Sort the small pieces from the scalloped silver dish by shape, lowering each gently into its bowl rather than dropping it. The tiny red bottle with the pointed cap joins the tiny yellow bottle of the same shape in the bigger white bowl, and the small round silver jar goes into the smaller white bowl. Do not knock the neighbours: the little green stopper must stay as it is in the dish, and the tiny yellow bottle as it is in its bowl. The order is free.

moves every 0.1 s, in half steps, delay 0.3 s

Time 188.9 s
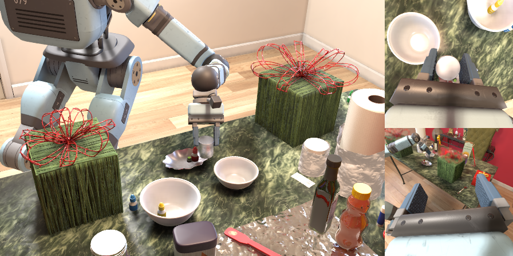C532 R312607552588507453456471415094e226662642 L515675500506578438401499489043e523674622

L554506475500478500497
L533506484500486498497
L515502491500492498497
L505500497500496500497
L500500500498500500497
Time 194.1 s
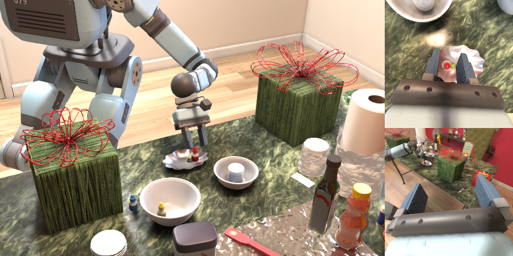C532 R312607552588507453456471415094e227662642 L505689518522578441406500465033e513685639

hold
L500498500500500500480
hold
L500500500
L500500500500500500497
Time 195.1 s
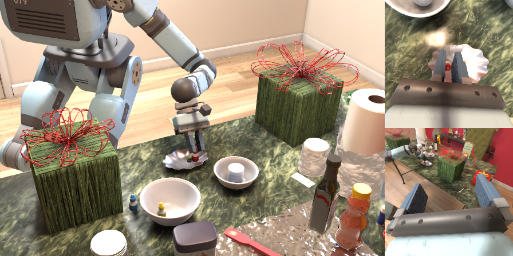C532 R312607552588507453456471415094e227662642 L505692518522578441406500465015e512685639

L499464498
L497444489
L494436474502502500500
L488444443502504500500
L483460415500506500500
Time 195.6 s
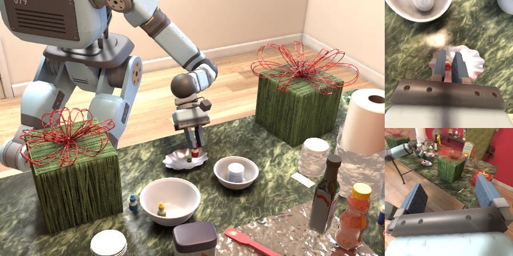C532 R312607552588507453456471415094e227662642 L505684517522578441406500465015e514684636

L482472402500506500500
L480476402500506500500
L480480400498508500500
L480484400498508500500e487478408
L478492399500508500500
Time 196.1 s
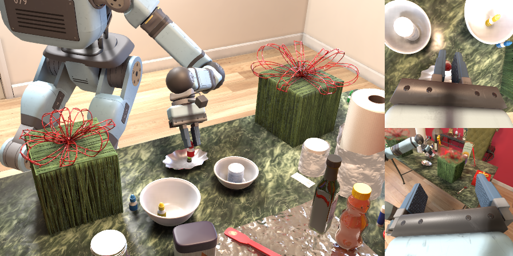C532 R312607552588507453456471415094e226662641 L500673495519578441405500470015e518676610

L479498397500508500500
L480504402500506502500
L481506413498506501500
L484506434e464498447
L489506456498504500500
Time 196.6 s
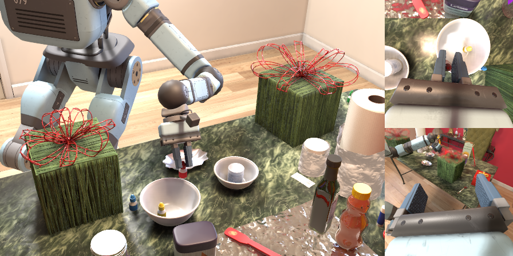C532 R312607552588507453456471415094e226662642 L495671467515578440403500476015e513670586

L493506480
L498502493
hold
hold
L500522500
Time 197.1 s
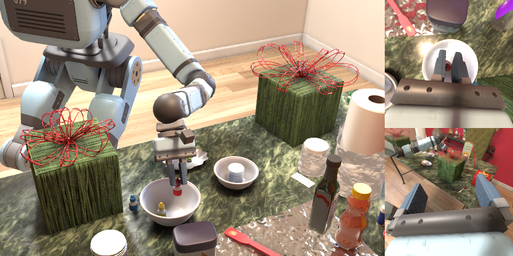C532 R312607552588507453456471415094e226662642 L493672457514578439402500479015e508669578

L500544500
L500562500
L500566500
L500552500
L500534500
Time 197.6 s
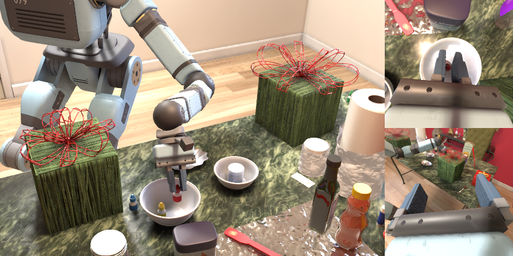C532 R312607552588507453456471415094e227662642 L493681457514578439402500479015e507672579

L500524502
L500518502
L500510500
hold
hold
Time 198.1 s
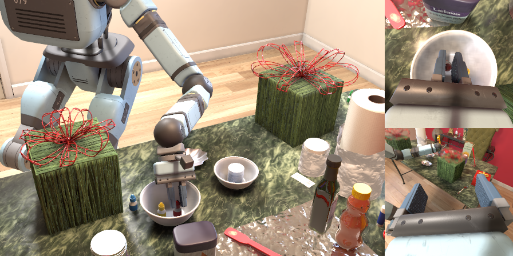C532 R312607552588507453456471415094e227662642 L493691457514578438402500479015e506675582

hold
L500502500502500500513
Le494506499
L500502500500500500500
hold
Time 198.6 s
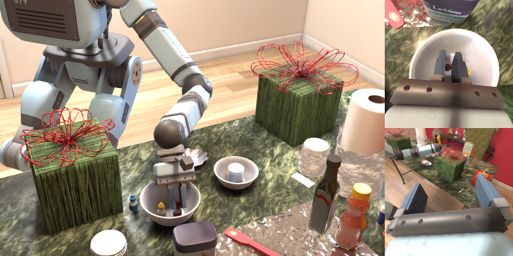C532 R312607552588507453456471415094e227662642 L493691457513578439402500479015e506675582

hold
hold
L500490500
L500474500
L499450504
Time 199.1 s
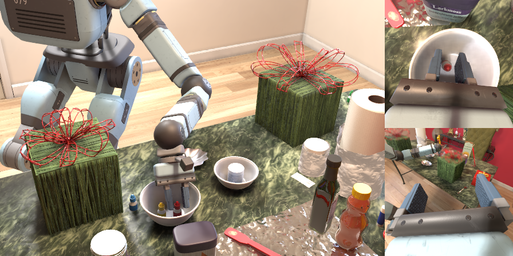C532 R312607552588507453456471415094e226662641 L493691457513578439402500479028e505675582

L497428512
L494416525500500500540
L491414543500500500540
L488420555500500500540e524486519
L487428557500500500540e520490518
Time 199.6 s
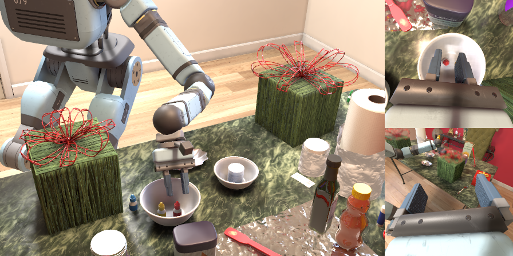C532 R312607552588507453457471415094e227662641 L492676460514578439402500478028e509671581

L490442547500500500536
L493460533
L495478519
hold
hold
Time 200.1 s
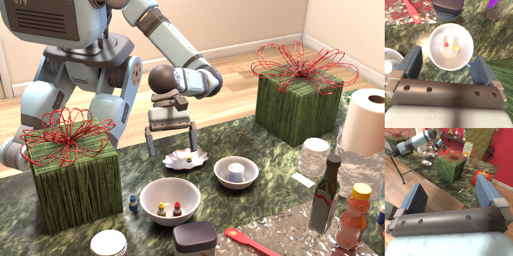C532 R312607552588507453457471415094e227662642 L489658473514577438402500478094e515668585

hold
L500500500
hold
hold
hold
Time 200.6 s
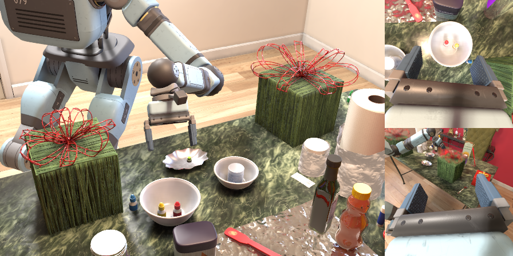C532 R312607552588507453456471415094e227662642 L489657474514578438402500478094e515667585

hold
hold
hold
hold
hold
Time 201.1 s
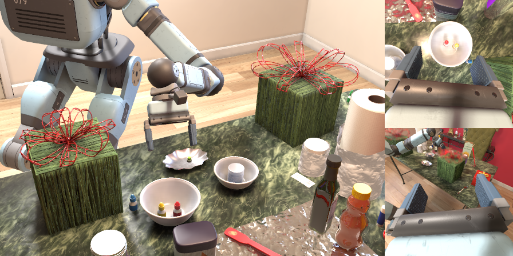C532 R312607552588507453456471415094e227662642 L489657474514578438402500478094e515667585

done
